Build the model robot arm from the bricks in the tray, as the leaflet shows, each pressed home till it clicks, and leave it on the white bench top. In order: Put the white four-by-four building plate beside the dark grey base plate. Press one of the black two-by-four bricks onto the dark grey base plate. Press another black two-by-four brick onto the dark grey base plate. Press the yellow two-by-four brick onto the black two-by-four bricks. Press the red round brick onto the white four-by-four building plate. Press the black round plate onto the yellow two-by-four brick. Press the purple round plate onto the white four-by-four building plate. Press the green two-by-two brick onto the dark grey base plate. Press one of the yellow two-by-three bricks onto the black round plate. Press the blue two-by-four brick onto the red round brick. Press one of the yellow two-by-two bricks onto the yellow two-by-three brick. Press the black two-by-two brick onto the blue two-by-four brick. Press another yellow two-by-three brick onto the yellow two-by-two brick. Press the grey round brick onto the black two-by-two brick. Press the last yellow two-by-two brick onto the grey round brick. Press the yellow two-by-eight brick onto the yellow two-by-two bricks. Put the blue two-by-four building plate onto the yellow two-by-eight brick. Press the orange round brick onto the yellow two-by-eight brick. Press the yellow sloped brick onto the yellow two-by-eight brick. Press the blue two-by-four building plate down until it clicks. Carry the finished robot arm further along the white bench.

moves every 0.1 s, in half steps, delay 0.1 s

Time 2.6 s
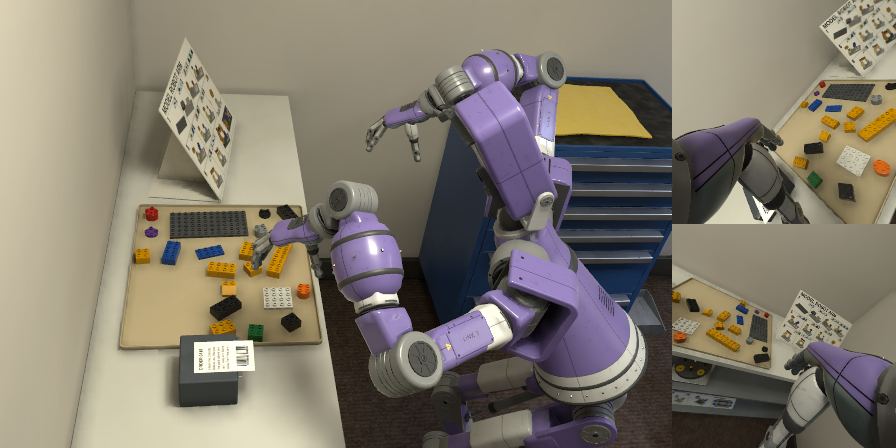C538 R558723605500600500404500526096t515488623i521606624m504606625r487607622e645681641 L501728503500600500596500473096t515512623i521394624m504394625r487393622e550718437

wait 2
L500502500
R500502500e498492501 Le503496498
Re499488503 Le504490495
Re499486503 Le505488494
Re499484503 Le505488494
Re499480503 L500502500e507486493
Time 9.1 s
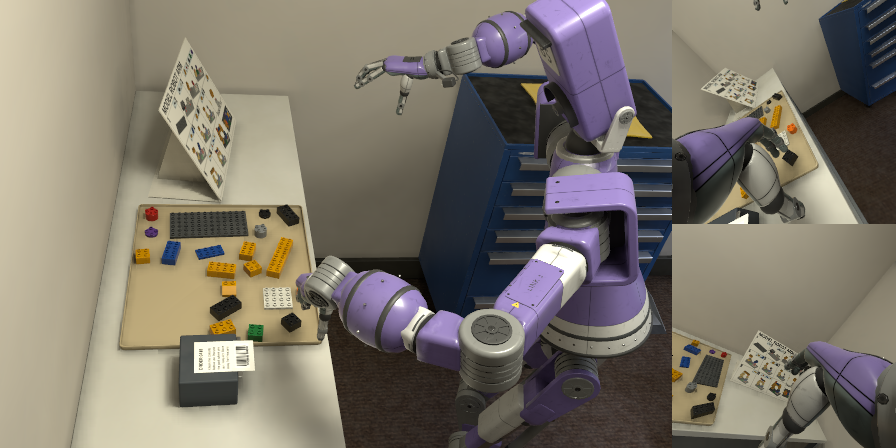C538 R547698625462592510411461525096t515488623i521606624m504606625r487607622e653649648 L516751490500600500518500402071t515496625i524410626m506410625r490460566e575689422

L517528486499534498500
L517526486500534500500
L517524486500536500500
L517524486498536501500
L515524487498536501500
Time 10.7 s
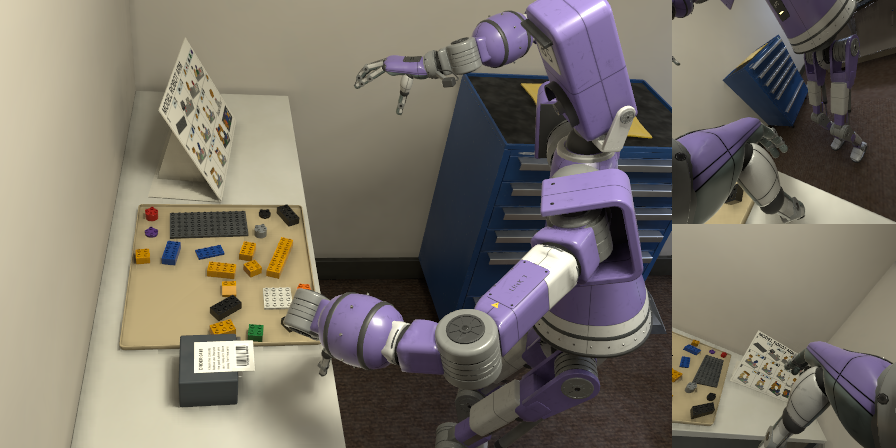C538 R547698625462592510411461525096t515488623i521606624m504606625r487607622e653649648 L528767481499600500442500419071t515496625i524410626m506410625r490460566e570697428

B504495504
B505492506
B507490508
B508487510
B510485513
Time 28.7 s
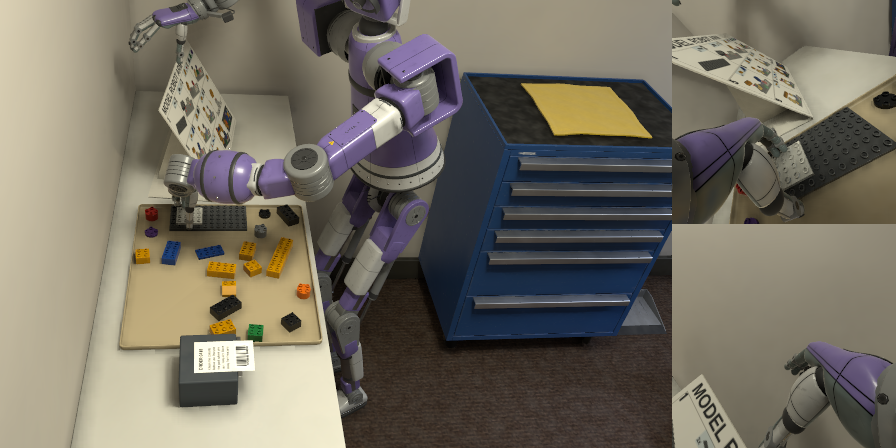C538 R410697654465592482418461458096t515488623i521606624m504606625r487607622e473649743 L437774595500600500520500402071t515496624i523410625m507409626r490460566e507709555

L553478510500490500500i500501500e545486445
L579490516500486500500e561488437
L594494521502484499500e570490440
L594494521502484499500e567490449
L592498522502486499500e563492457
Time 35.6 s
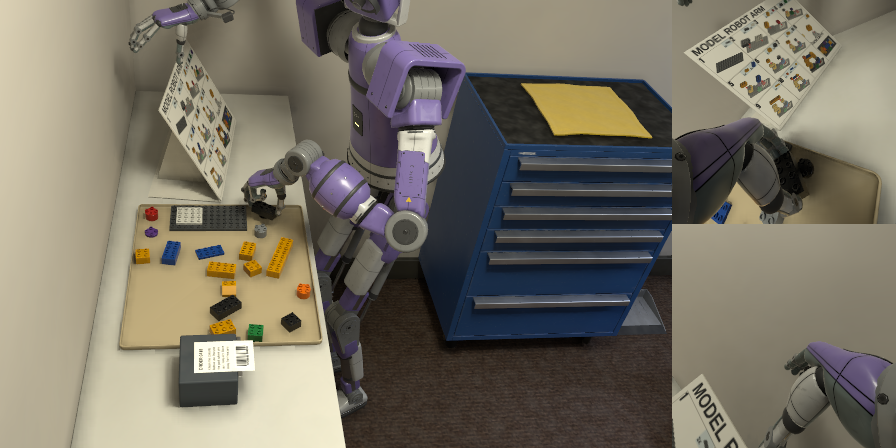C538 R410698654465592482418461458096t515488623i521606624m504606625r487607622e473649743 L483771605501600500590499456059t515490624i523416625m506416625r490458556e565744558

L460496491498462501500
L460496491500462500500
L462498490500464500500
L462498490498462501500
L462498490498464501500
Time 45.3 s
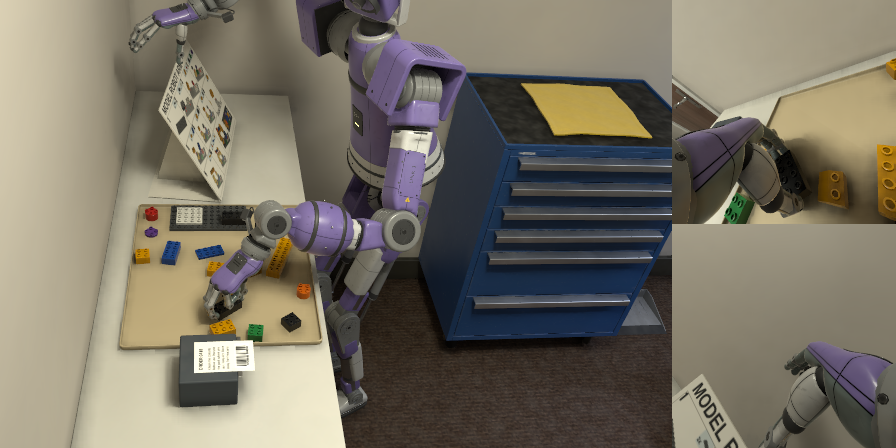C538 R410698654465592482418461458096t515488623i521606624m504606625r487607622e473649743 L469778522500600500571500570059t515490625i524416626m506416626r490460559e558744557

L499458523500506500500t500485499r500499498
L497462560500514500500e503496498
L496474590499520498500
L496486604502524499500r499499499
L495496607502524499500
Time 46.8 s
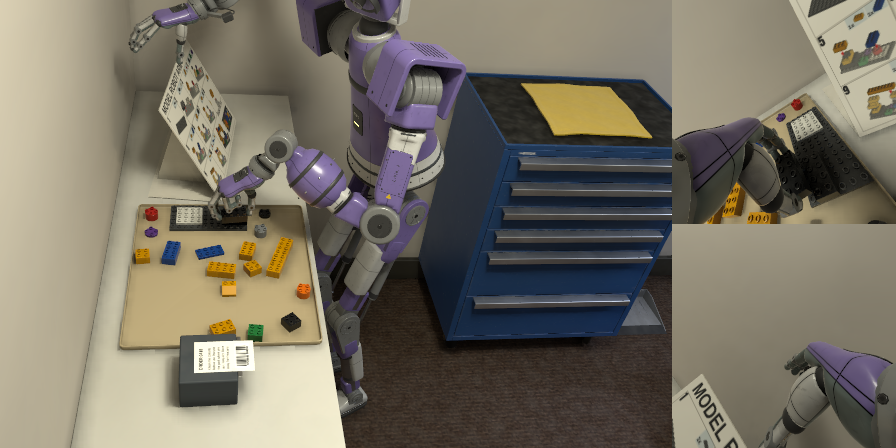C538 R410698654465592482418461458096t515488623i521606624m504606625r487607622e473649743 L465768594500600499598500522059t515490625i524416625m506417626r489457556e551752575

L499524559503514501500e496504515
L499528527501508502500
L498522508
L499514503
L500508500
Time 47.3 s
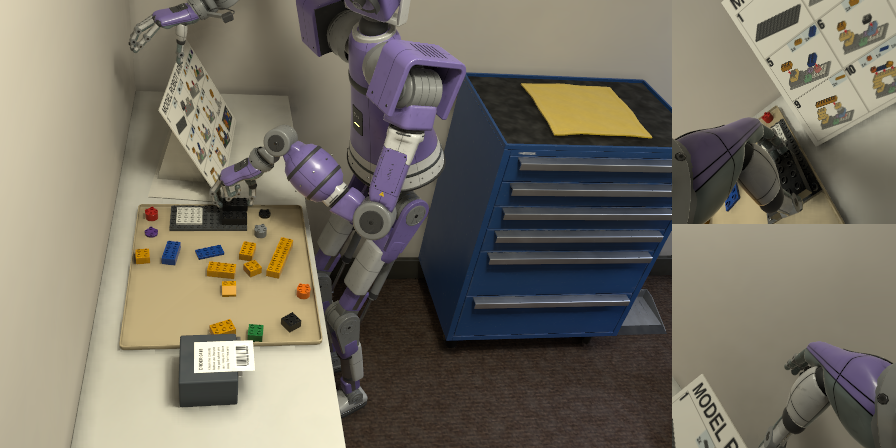C538 R410698654465592482418461458096t515488623i521606624m504606625r487607622e473649743 L464773608500600499599500511059t515490625i524416625m506417626r489457556e550753579

hold
Lt502485499
L500502500
hold
L500500500
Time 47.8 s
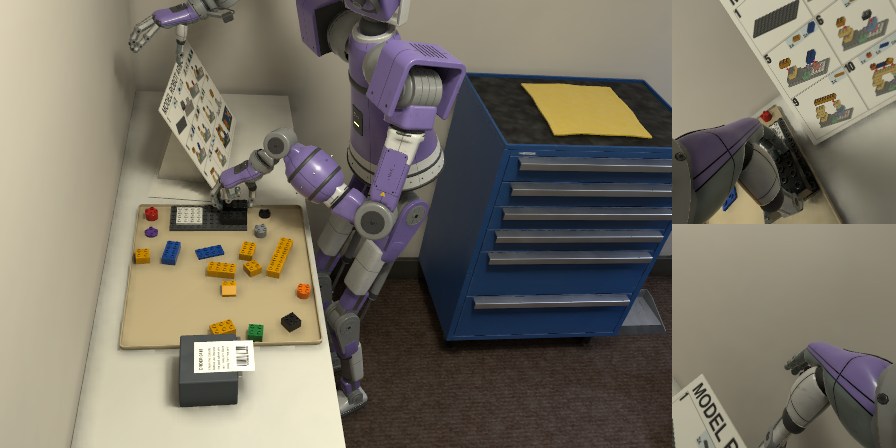C538 R410698654465592482418461458096t515488623i521606624m504606625r487607622e473649743 L464774609500600500599500511059t516490625i524416625m506417626r489457556e551753579

L499500496500498500500
L499502491500496500500
L499506491
L499508496
L501508497
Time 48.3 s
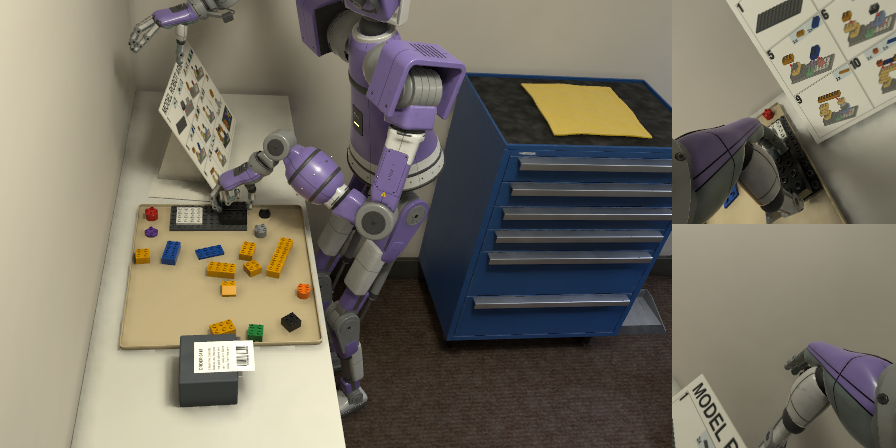C538 R410698654465592482418461458096t515488623i521606624m504606625r487607622e473649743 L464775607500600500599500513059t516490625i524416625m506417626r489457556e551753579

hold
Lt499485498m500508498
hold
hold
L500504500
hold
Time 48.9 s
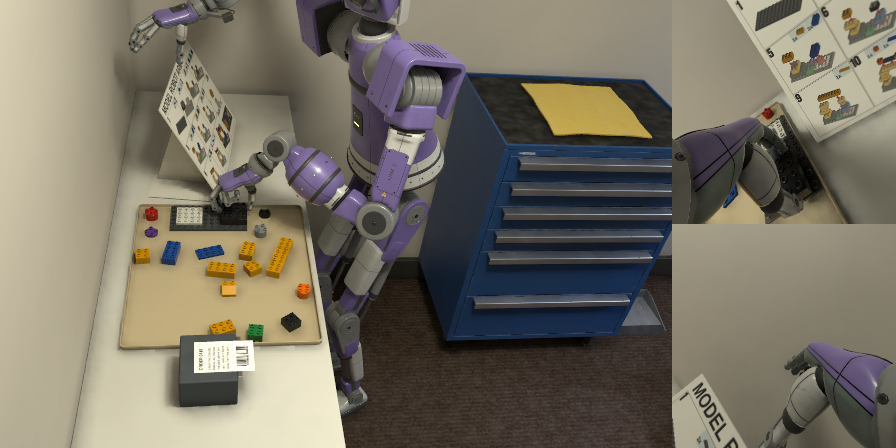C538 R410698654465592482418461458096t515488623i521606624m504606625r487607622e473649743 L464775607500600500599500512059t516490624i524416625m507417625r489457556e551753579

hold
L500512500t501475497i499511500m499512498
L502520499t502464492i498517498m499517496
L502526499t503463492m499518496
L502530499t503461492i499518498m500519496
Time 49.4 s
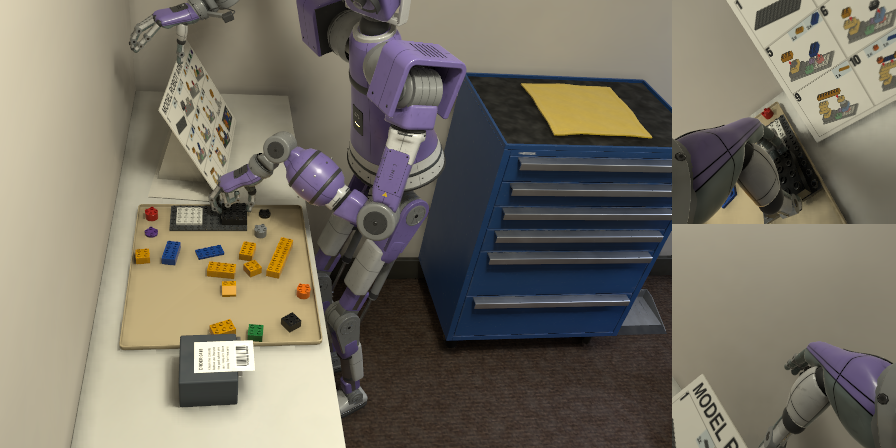C538 R411698654465592482418461458096t515488623i521606624m504606625r487607622e473649743 L463776607499600500599501512057t515490624i524418625m506418625r489457556e552753579

L502530499i499518498
hold
L502514499
L502504499
L502502499
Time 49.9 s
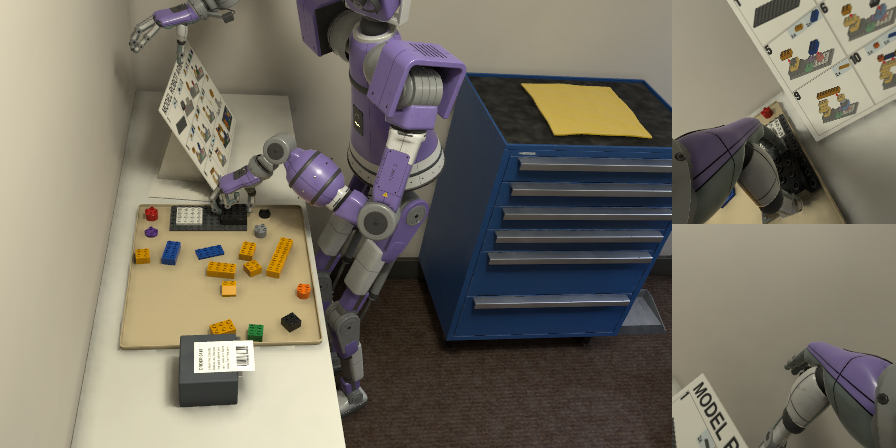C538 R411698654465592482418461458096t515488623i521606624m504606625r487607622e473649743 L463777607499600500599501513057t515490624i524418625m507418624r489457556e552753579

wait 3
Lt502471495i499514498m499515497
Lt500490500i500505500m500505500
Lt500501500i500499500m500499500
Lt500501500i500499500m500499500
L503502501t500501500i500498500m500498500
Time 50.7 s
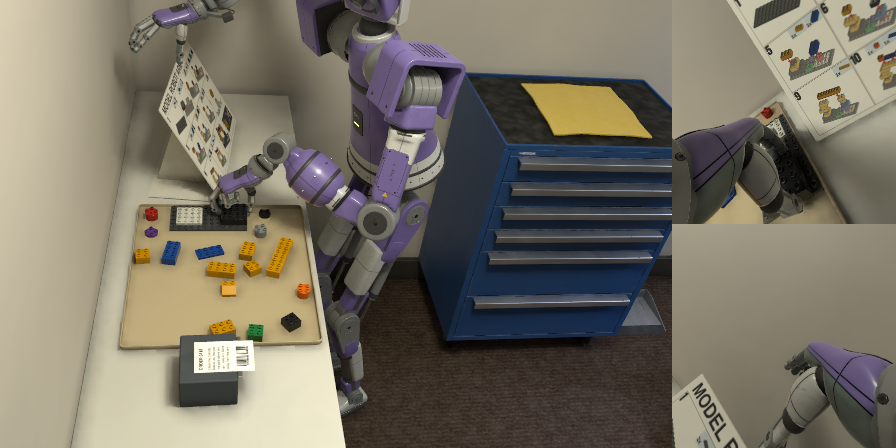C538 R410698654465592482418461458096t515488623i521606624m504606625r487607622e473649743 L463776607499600500599501513061t515492625i524416625m507416625r489457556e552753579

Lt500502500i500498500m500498500
Lt500506500i500494500m500495500r500501502
Lt500509500i499490500m500490500r500501505
Lt500506500i499493500m500492500
Lm500496500r501501506
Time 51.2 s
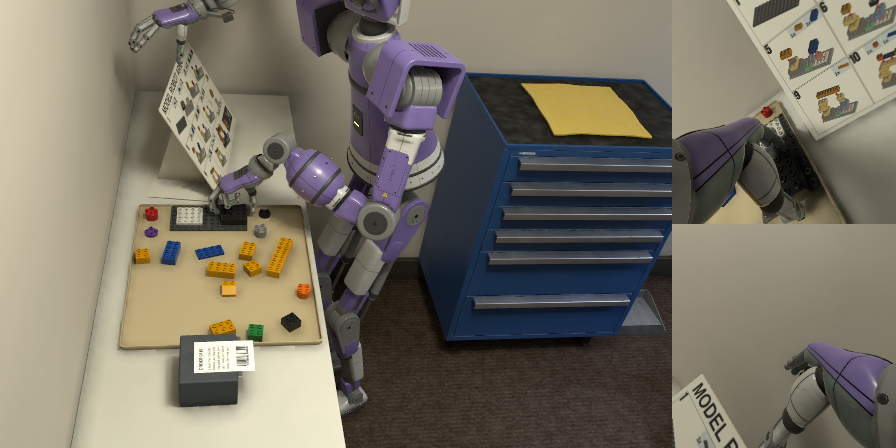C538 R410698654465592482418461458096t515488623i521606624m504606625r487607622e473649743 L464777607500600500599500512076t515499625i524408625m507408625r489458559e552753579

Lt500499500r501501505
Lr501501504
L500498500r500501503
L500494500
L499490498
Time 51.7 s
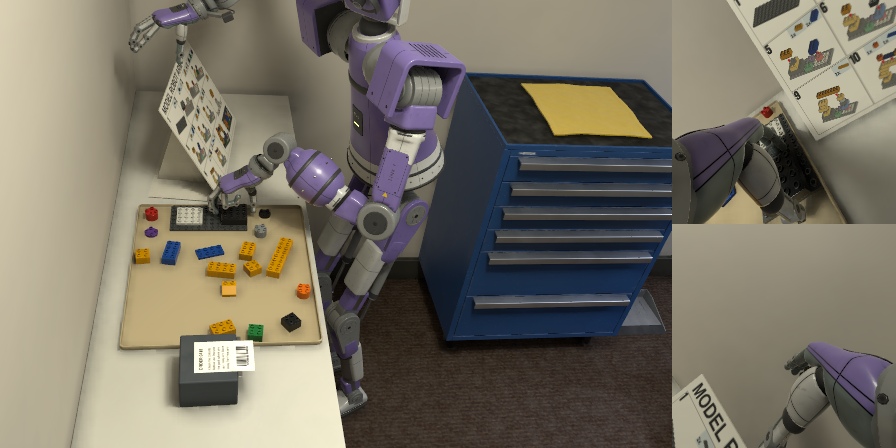C538 R410698654465592482418461458096t515488623i521606624m504606625r487607622e473649743 L464776607500600500599500512078t515500624i523407625m507406625r490460566e552753579

L499480484
L498472465500502500500
L498474436500506500500
L498486412500508500500
L499492402502508499500
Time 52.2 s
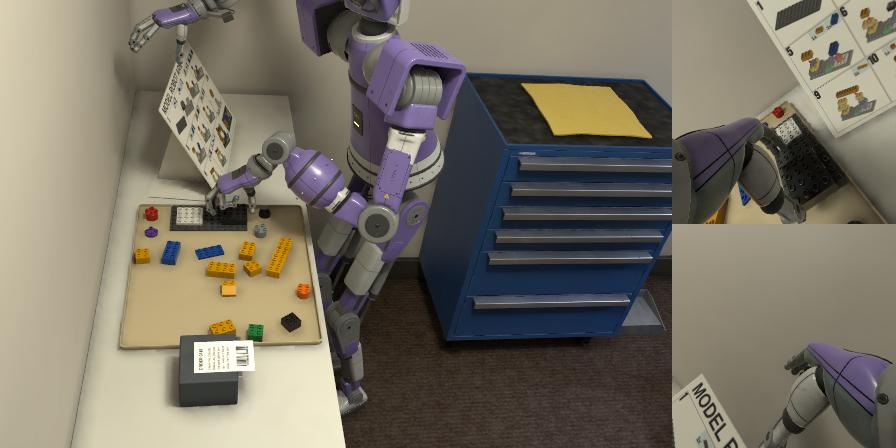C538 R410698654465592482418461458096t515488623i521606624m504606625r487607622e473649743 L463771596500600500600500509078t515500624i523407625m507406625r490460566e551751574

L497492400500508500500
L497492400500508500500
L497494403500508500500
L496494399500508500500
L498496405500508500500
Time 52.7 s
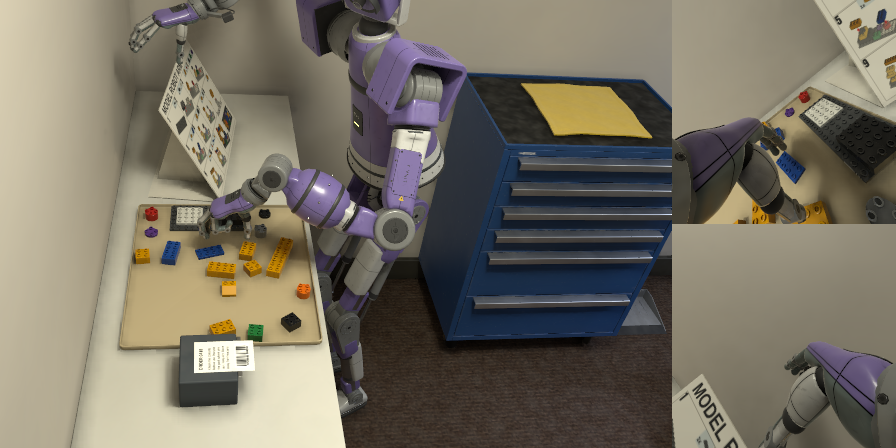C538 R410698654465592482418461458096t515488623i521606624m504606625r487607622e473649743 L463769569500600500600500501078t515500624i523407625m507406625r490460566e557744557

L499500423500508500500
L499506445
L501510466500502500500
L500512483
L500508493
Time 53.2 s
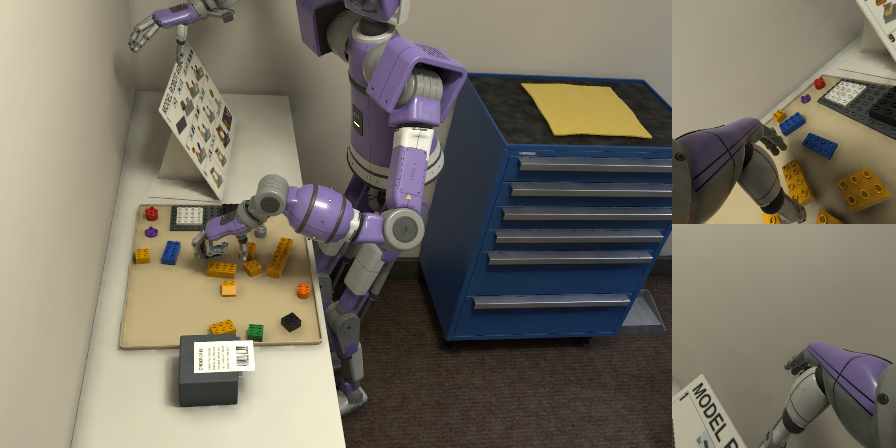C538 R410698654465592482418461458096t515488623i521606624m504606625r487607622e473649743 L463770553500600500600500496078t515500625i523407625m507406625r490460566e559738549

L501506497
L500502500
hold
hold
L498518501
L498534501
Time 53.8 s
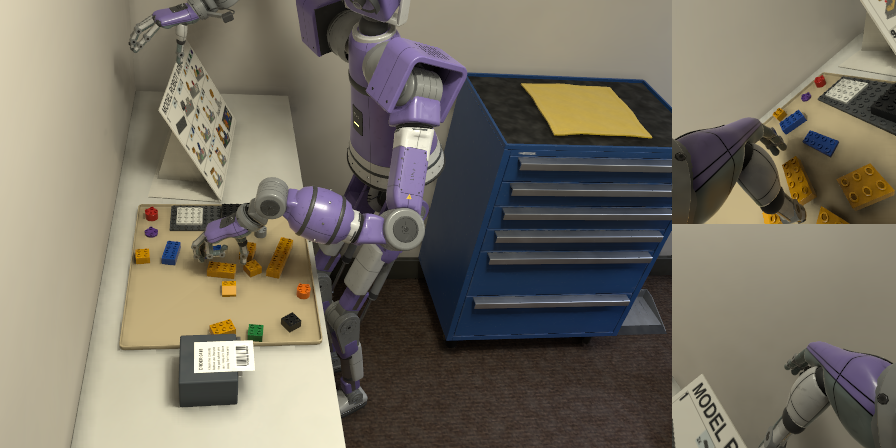C538 R410698654465592482418461458096t515488623i521606624m504606625r487607622e473649743 L463771552500600500600500496078t515500624i523407625m507406625r490460566e559738549

L501532502
L501522502
L500512500
L500506500
L500504500
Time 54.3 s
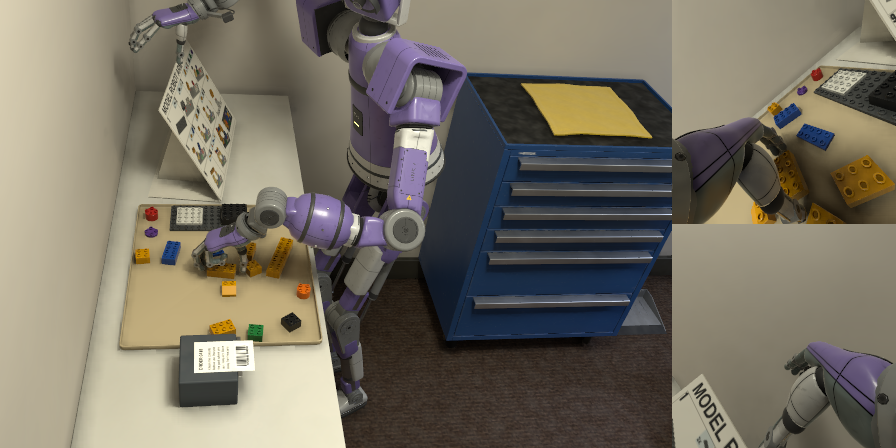C538 R410698654465592482418461458096t515488623i521606624m504606625r487607622e473649743 L463777552500600500600500496078t515500624i523407625m507406625r490460566e560739551

L500502500
hold
hold
Lt500496500i500505500m500505500
hold
Lt500496500i500505500m500505500
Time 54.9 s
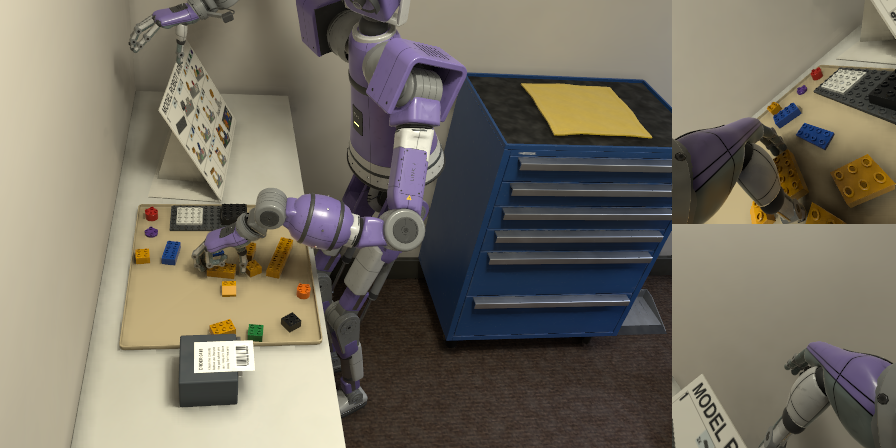C538 R410698654465592482418461458096t515488623i521606624m504606625r487607622e473649743 L463778552500600500600500496074t515498625i523409625m507409625r490460566e560739551

Lt500496500i500505500m500505500
Lt500496500i500505500m500505500
Lt500496500i500505500m500505500
Lt500496500i500505500m500505500
Lt500501500i500505500m500505500
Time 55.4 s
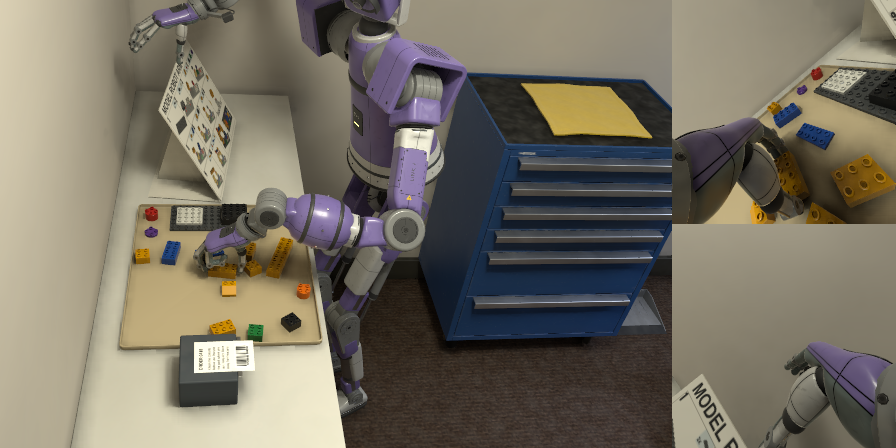C538 R410698654465592482418461458096t515488623i521606624m504606625r487607622e473649743 L463778552500600500600500496062t515493624i523416625m507416625r490460566e560739551

Lt500497500i500501500m500501500
Lt500490500i500502500m500502500r500499498
Lt501483499i500504500m500504499r500500497
Lt501484499i500506500m499506499
Lt501485499i500508500m499508499r500500497
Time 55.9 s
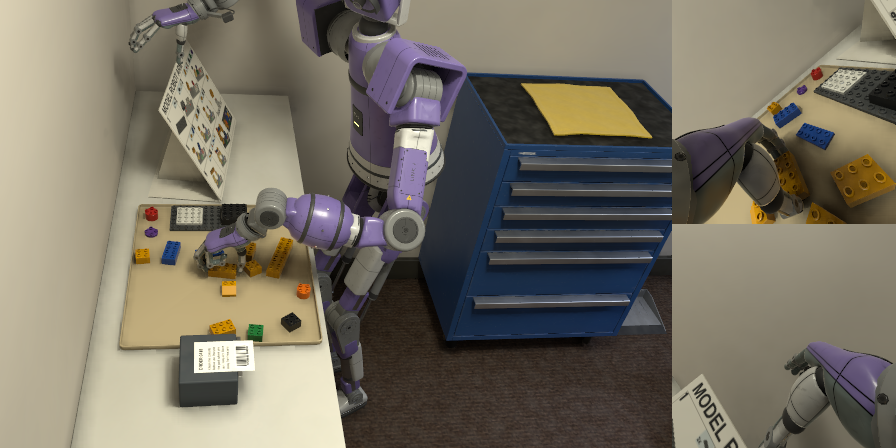C538 R410698654465592482418461458096t515488623i521606624m504606625r487607622e473649743 L463778552500600500600500496059t515491624i524417625m507417625r490460564e560739551

Li499509499r500500497
hold
Lr500500497
hold
L501492504500504500500
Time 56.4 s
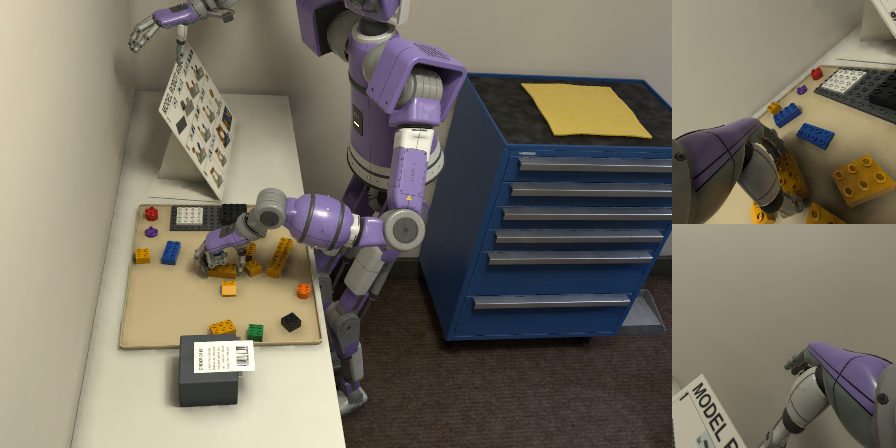C538 R410698654465592482418461458096t515488623i521606624m504606625r487607622e473649743 L463778552500600500600500496059t515491624i523418625m506417625r490460560e560739551

L500476510500510500500r500499498
L500468522500518500500
L500472536500528500500
L503478544499534498500t500485499r500499498
L503482547500536500500
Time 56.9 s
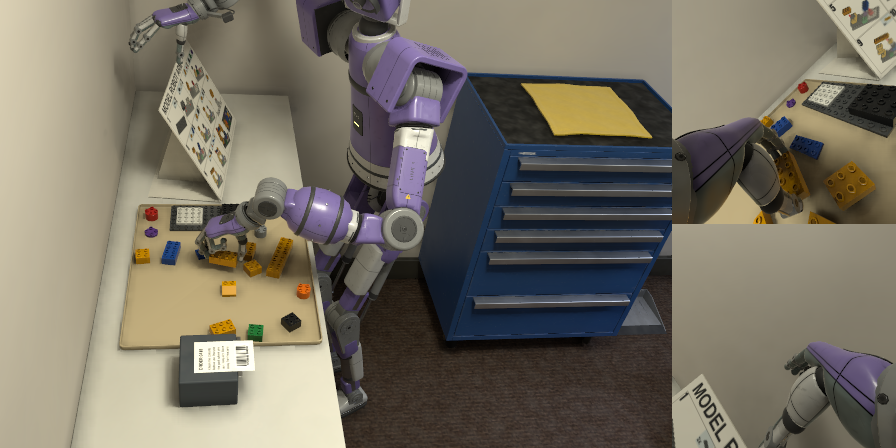C538 R410698654465592482418461458096t515488623i521606624m504606625r487607622e473649743 L463772559500600500598500479059t515491624i523418625m506417625r490459557e559737549

L503486547502536499500
L502490545502536499500
L502494545500536500500
L503496547500536500500
L501496548502536499500
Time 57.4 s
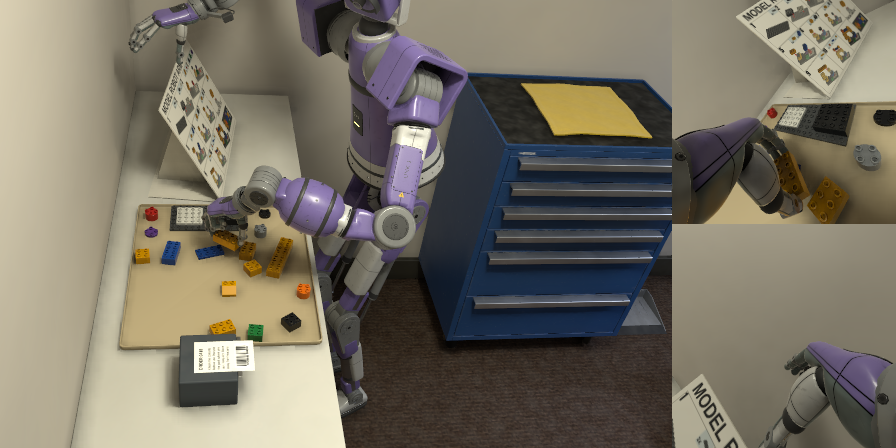C538 R410698654465592482418461458096t515488623i521606624m504606625r487607622e473649743 L464769571500600499585499447059t515491624i523418625m506417625r490458556e554736547

L500494546502536499500
L503494547502536499500
L503496547500536500500
L501496548500538500500
L503496547502536499500
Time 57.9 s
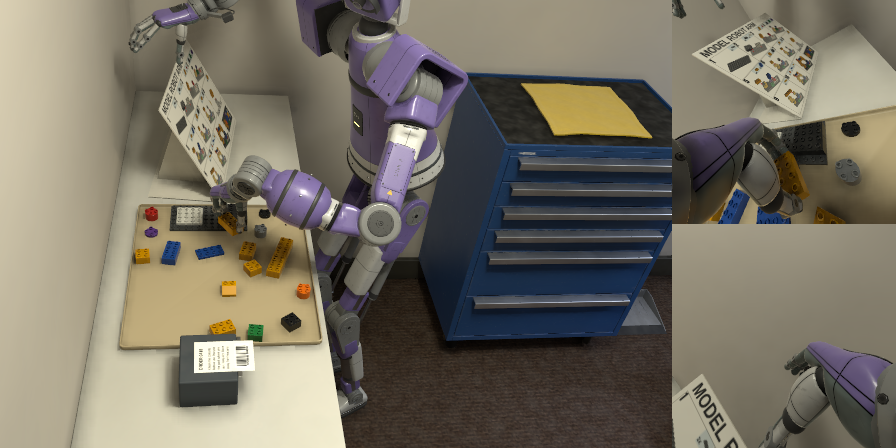C538 R410698654465592482418461458096t515488623i521606624m504606625r487607622e473649743 L464767585500600499561499421059t515491624i523418625m506417625r490458556e547735549

L503494547502536499500
L503494547500536500500
L502496545500536500500
L503496547500536500500
L501500540500532500500
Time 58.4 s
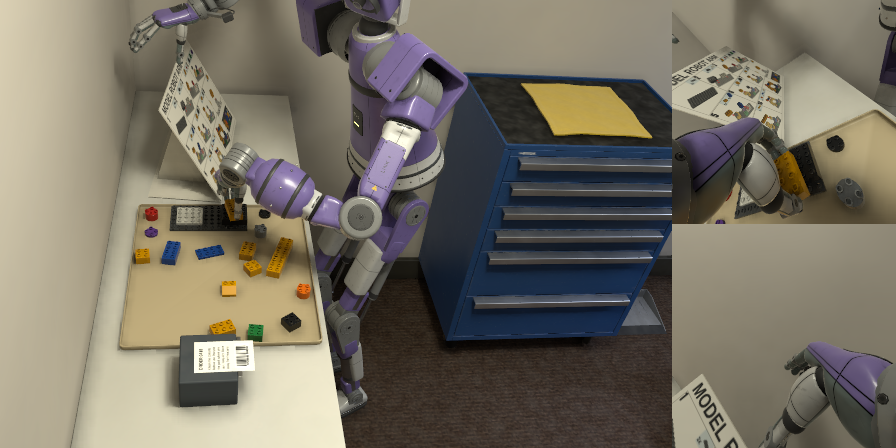C538 R410698654465592482418461458096t515488623i521606624m504606625r487607622e473649743 L464766597500600499530499405059t515491624i523418625m506417625r490458556e537734552

L501506530500524500500
L502512521502514499500
L500514510502506499500
L501512504500504500500
hold
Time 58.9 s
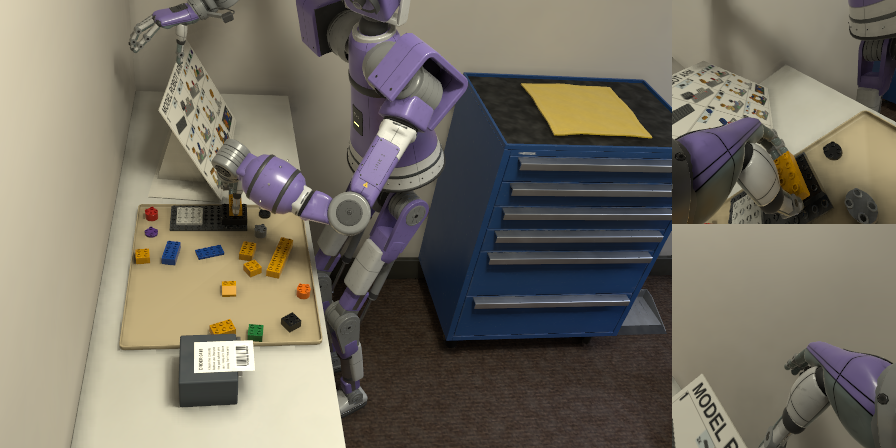C538 R410698654465592482418461458096t515488623i521606624m504606625r487607622e473649743 L465768604501600500514500401059t515491624i523418625m506417625r490458556e532735556

L500502500
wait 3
L497506502
L494512502
L497510502
L500504500
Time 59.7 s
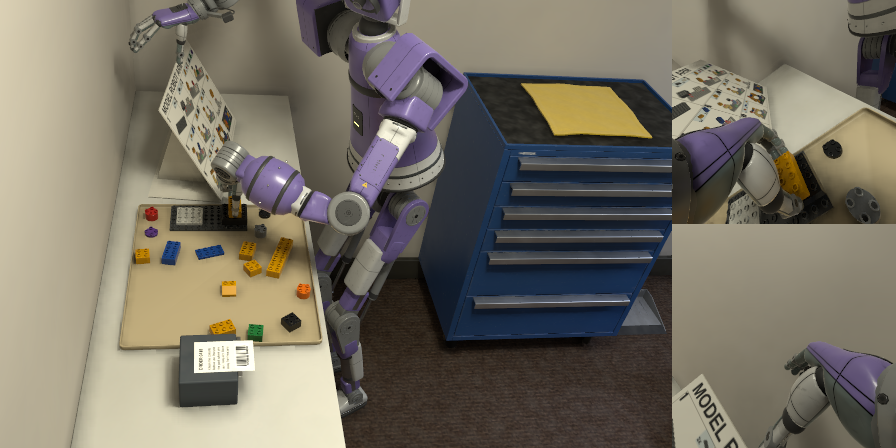C538 R410698654465592482418461458096t515488623i521606624m504606625r487607622e473649743 L464770604501600500513500401059t515491624i523418625m506417625r490458556e531735556

hold
L500504500
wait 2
Lt500480498i499509499m501509498r500499500
L501506502t501469495i499515499m500515497r500499501
L501512502t502463492i499518497m500518495
L500520500t502461491i499519497
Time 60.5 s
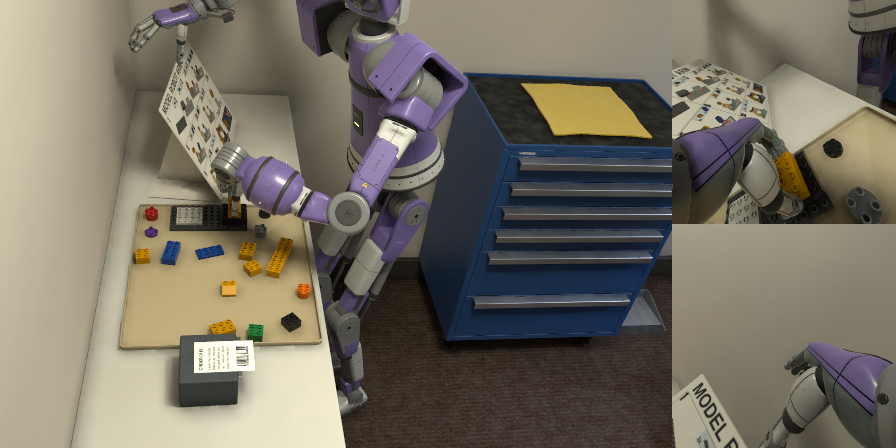C538 R411698654465592482418461458096t515488623i521606624m504606625r487607622e473649743 L464771604500600500513500401058t515491624i523419625m507418625r490457556e531735556

L502526499r500500499
L502530499
L502528499
L502526499
L501514497
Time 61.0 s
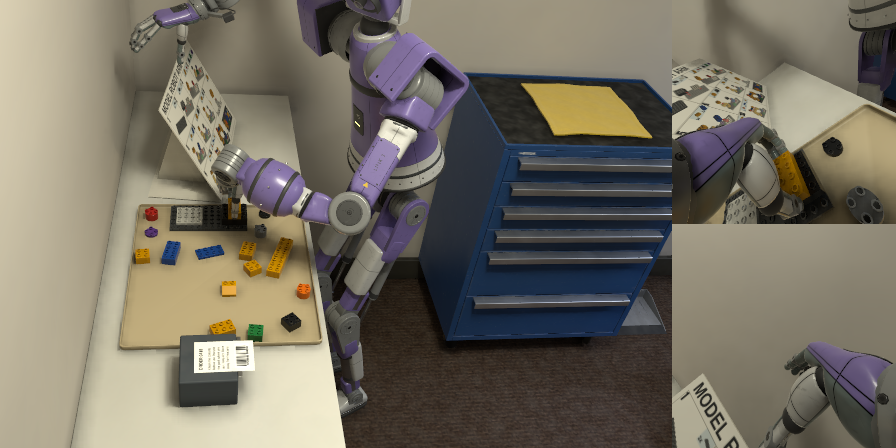C538 R411698654465592482418461458096t515488623i521606624m504606625r487607622e473649743 L464772605500600500513500401057t515492624i523420625m507420624r490457556e532736557

L501504497
L502502499
hold
hold
hold
Lt502470496i499514499m499513498
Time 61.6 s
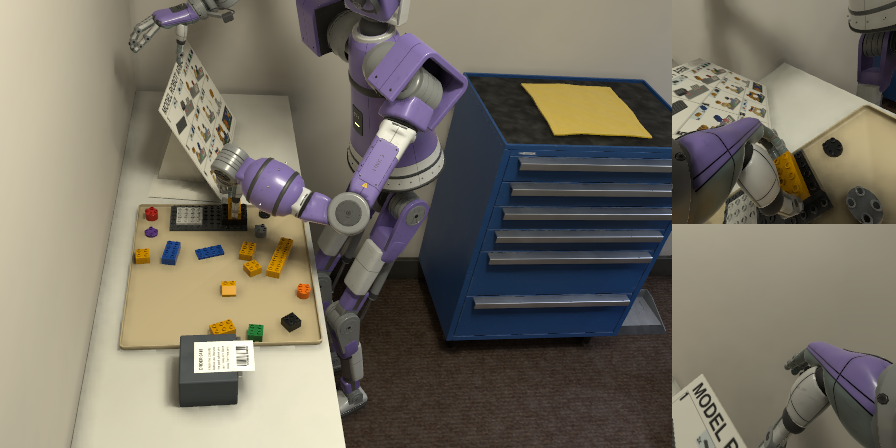C538 R410698654465592482418461458096t515488623i521606624m504606625r487607622e473649743 L464772604500600500513500401058t515492624i523419625m507419624r490457556e532736557

Lt500490500i500505500m500505500
L502502499t500501500i500499500m500499500
Lt500501500i500499500
Lt500501500i500498500m500498500
Lt500502500i500498500m500498500
Lt500505500i500495500m500494500r500501502
Li500493500m500492500r500501505
L500500500500498500500t500502500m500494500r500503506
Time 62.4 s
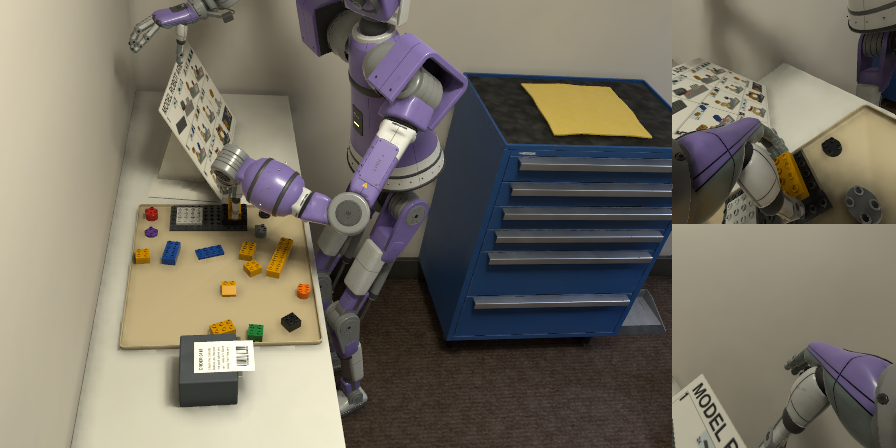C538 R410698654465592482418461458096t515488623i521606624m504606625r487607622e473649743 L464772604500600500513500401068t515497624i524414625m507414625r490458557e532736557

Lt500499500i500497500m500498501r500502506
Lr500501505
Lt500498500r500500504
L500500500
L500496500
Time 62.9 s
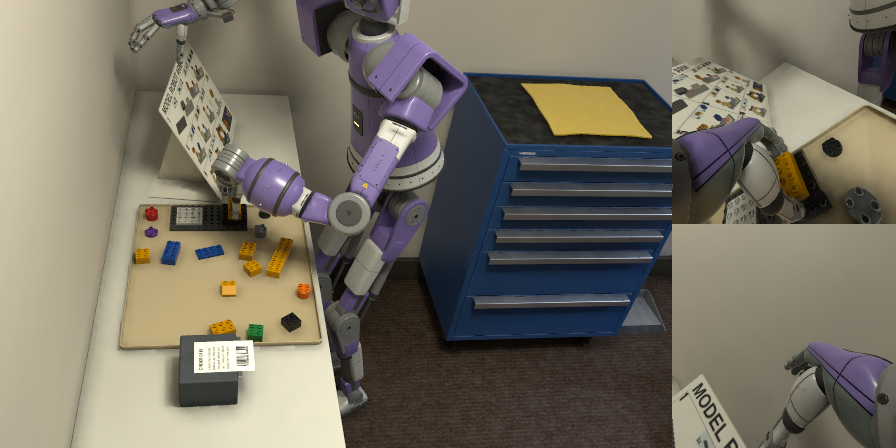C538 R410698654465592482418461458096t515488623i521606624m504606625r487607622e473649743 L464772604500600500514500401072t515497624i524410625m507410626r490460565e532736557

L497490499r500500501
L487478499500494500500
L476470497500486500500
L458480495500476500500
L443494495500468500500
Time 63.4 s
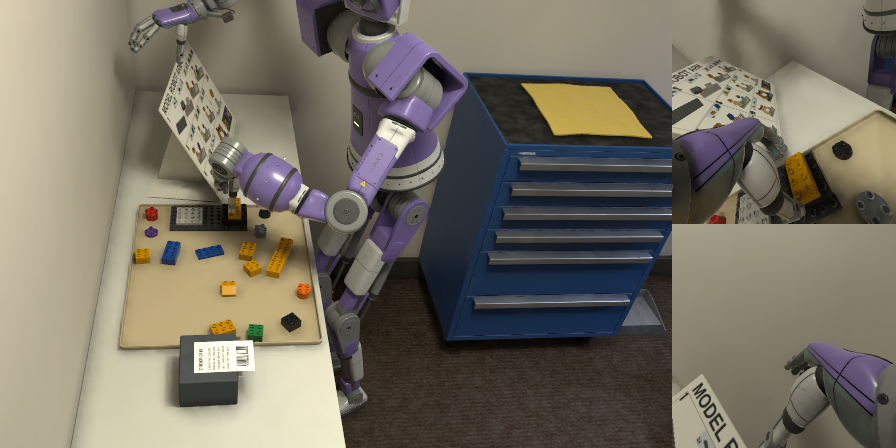C538 R410698654465592482418461458096t515488623i521606624m504606625r487607622e473649743 L460767604500600500521500402071t515497624i524410625m507410626r490460566e530734556

L435500493500462500500
L432500493500462500500
L435502493499464503500
L435502493499462503500
L435502493498462501500
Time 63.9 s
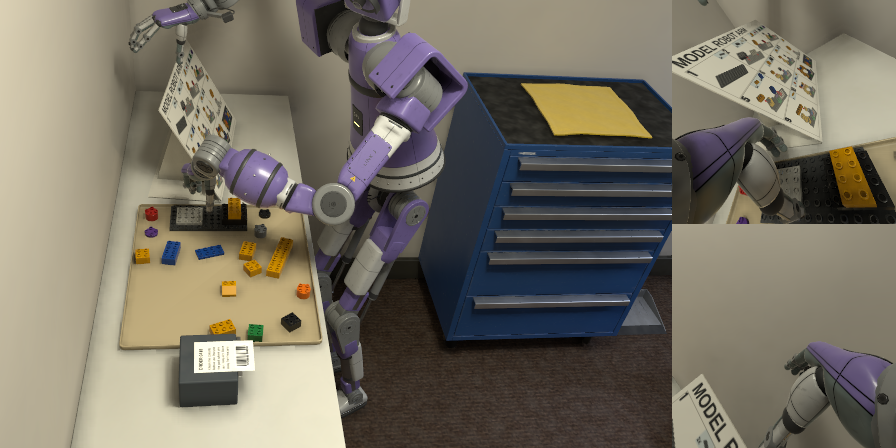C538 R410698654465592482418461458096t515488623i521606624m504606625r487607622e473649743 L442767602501600500554500416071t515497624i524410625m507410626r490460566e523733561

L435502493498462501500
L435502493499462503500
L435502493499462503500
L435502493498462501500
L438502494498464501500
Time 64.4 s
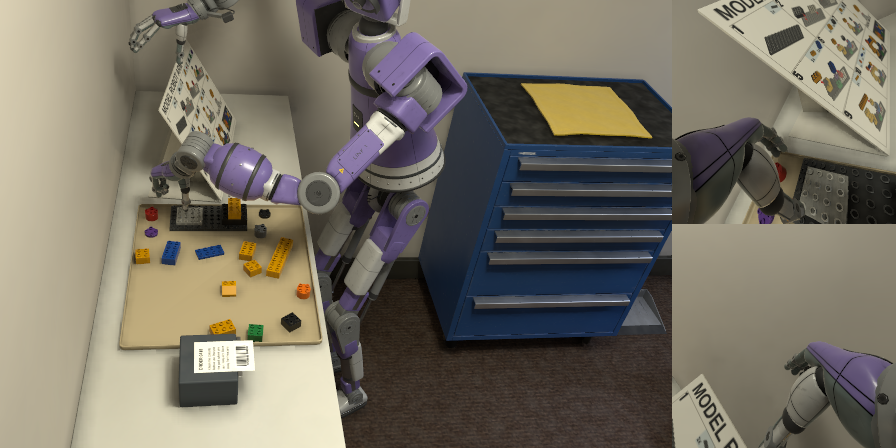C538 R410698654465592482418461458096t515488623i521606624m504606625r487607622e473649743 L425768600501600500580499440071t515497624i524410625m507410626r490460566e514731568

L449506496499472503500
L463510496499480503500
L478514496499486503500
L487512499500492500500
L494508499500496500500
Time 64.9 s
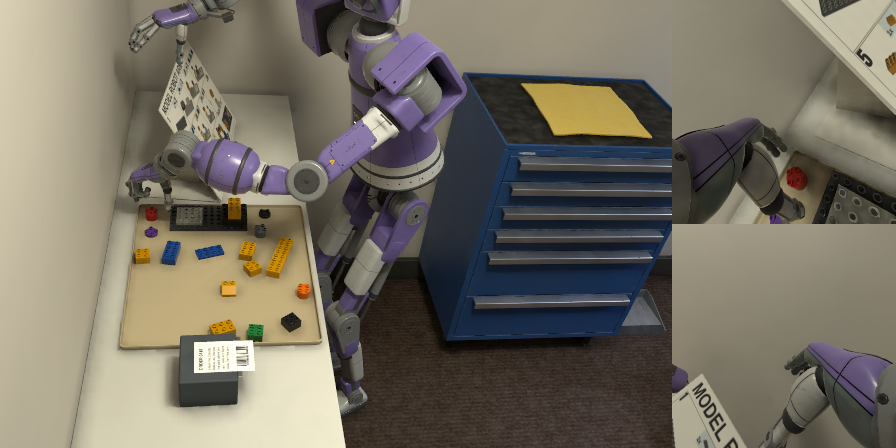C538 R410698654465592482418461458096t515488623i521606624m504606625r487607622e473649743 L414770598500600500591500458071t515497624i524410625m507410626r490460566e507727574

L497504499
hold
hold
L501502502500494500500t500496500i500503500m499503500
L501502502500486500500t500490500i500509500m499508500
